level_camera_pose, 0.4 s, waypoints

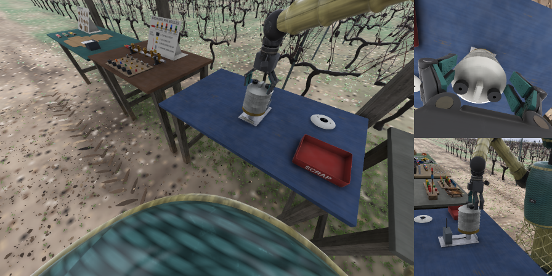R 244 343 611, 0 100 0, -77 0 64, 104. Base. Camera 557, 0 76 65, 100 0 0
R561586403500600500423500564104 B500500500

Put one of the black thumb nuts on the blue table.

R562579403500600500421500561064
